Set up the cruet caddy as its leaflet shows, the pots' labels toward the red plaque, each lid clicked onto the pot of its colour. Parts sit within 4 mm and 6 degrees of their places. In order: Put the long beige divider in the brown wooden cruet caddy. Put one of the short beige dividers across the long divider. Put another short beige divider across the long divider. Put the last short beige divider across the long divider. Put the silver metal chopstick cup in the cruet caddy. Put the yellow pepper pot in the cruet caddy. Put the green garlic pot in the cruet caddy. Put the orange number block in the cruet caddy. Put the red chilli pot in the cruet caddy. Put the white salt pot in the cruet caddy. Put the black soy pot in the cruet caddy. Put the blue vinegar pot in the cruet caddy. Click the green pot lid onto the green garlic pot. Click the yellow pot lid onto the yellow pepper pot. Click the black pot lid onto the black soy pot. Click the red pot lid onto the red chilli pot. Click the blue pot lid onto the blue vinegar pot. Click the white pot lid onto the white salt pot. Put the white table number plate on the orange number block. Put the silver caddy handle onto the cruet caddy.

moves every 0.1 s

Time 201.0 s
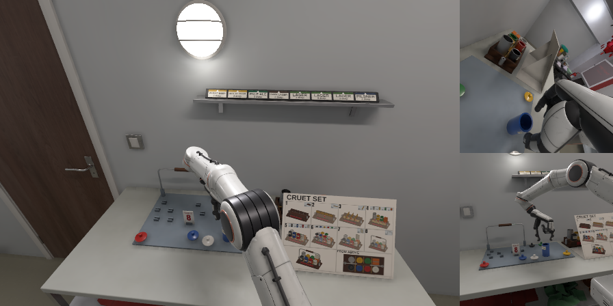C529 R497659397496599486595500470037t522526677i521607678m509562605r486557594l469555585e510575319

hold
hold
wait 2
R502499499
hold
R502499499
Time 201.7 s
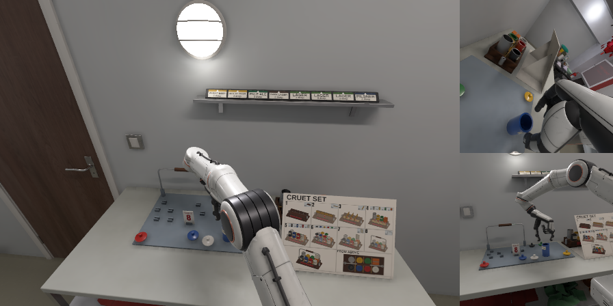C529 R498660397496599486595500470037t522526677i521607678m509562605r486557594l469555585e510575319

hold
hold
R501500499
R502506500
R503513501501499500500
R502517501
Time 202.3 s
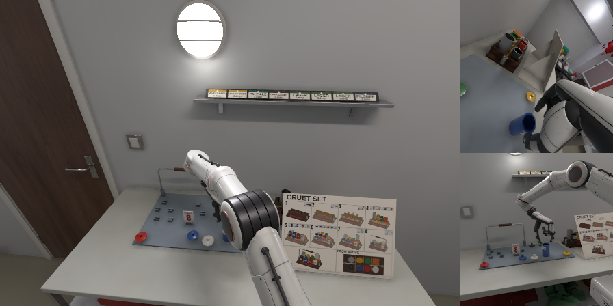C529 R498664398496599487596500470037t522526677i521607678m509562605r486557594l469555585e510576320

R501515499
R501511498500500500500
R501508499
hold
R501500499
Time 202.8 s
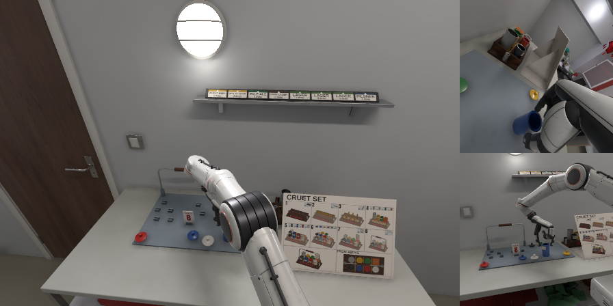C529 R498669398496599487596500471037t522526677i521607678m509562605r486557594l469555585e510578321

hold
hold
Rt500503500i500497500
Rt500505500i500495500
Rt500505500
Rt500505500i500495500
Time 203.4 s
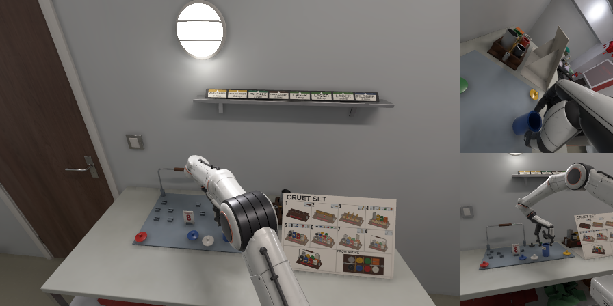C529 R498669398496599487596500471030t522531677i522603678m509562605r486557594l469555585e510578321

Rt500504500i500495500
Rt500504500i499500500
Rt500502499i500497499
Rt500507498i501491498m500500497r500501497l501501497
Rt501513497i502484497m500500495r500500496l501501496
R501498499t501515497i502484497r500500496
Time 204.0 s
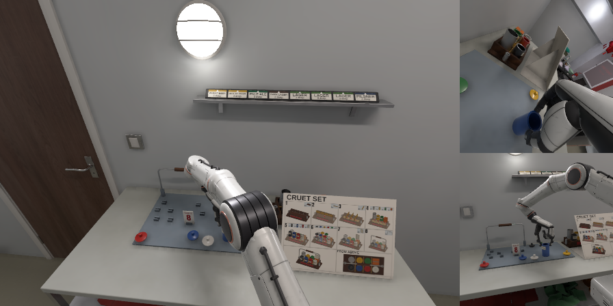C529 R498669398496599487596500471026t522533676i522600678m509562601r486557591l470556581e510578321

Rt501515497m500500495r500500496l501501496
Rt501516497m500500496r500500496
Rm500500496r500501496l501501497
Rm500500496r500501496l500501497
Ri501485497m500500496r500501496l500501497
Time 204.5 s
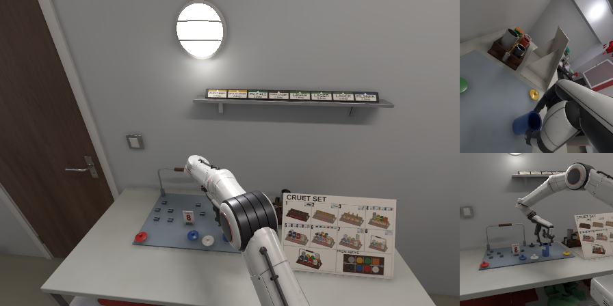C529 R498669398496599487596500471026t522534676i522600678m509562595r486558585l470558576e510578321

Rm500500496r500501496l500501497
R501497499m500501496r500501496l500501497
R501491499
R501486499m500502498r499502498l500501498
R501488499
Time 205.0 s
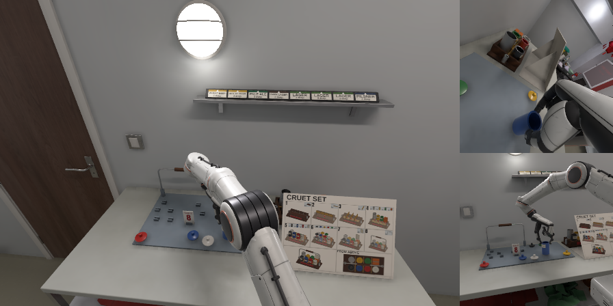C529 R498665398496599487596500471027t522534676i521600678m509564590r486560580l469559572e510577320

hold
hold
hold
hold
hold
R503498507
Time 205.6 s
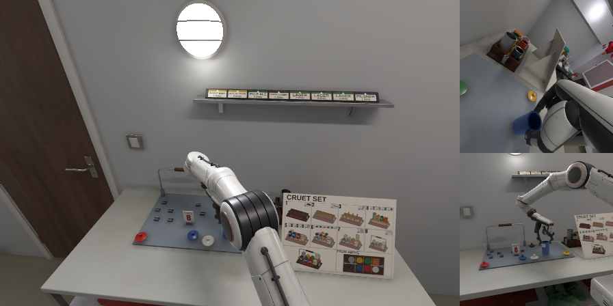C529 R498665398496599487596500471027t522534676i521600678m509564589r485560580l469560572e510576320

R507497516500499500500
R514494522500496500500
R520491523500493500500
R529486521500490501500
R538483519501488501500
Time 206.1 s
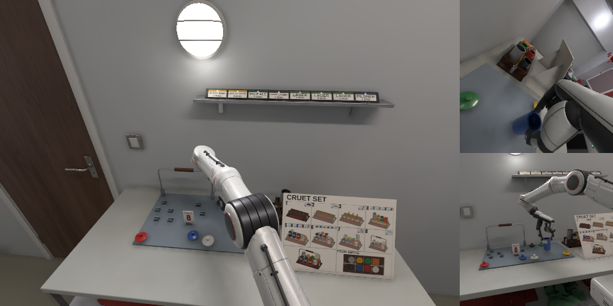C529 R507662409497599485598500480027t522534676i521600678m509564589r485560580l469560572e513582325

R543479515501485500500
R544479511501484500500
R546478509501484500500
R546478507501484499500
R546478507501484499500
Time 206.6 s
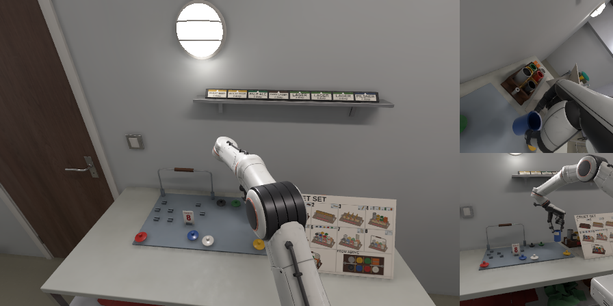C529 R531651416501599485600500509027t522534676i521600678m509564589r485560580l469560572e524569319

R546478507502484500500
R547478507502484500500
R546478506501484499500
R546478507501484499500
R545479507501484500500
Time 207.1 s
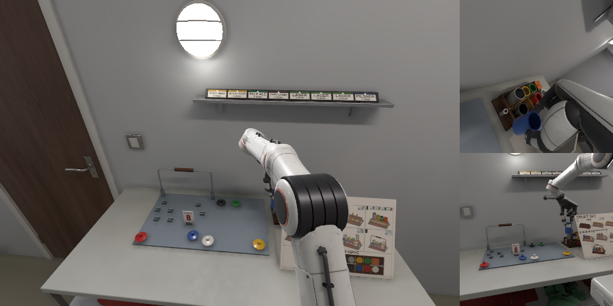C529 R556640421506599486592500539027t522534676i521600678m509564589r485560580l469560572e535558311

R545481506502484500500
R544485506502485500500
R539493505502487500500
R534501505502488499500
R528509503501490499500
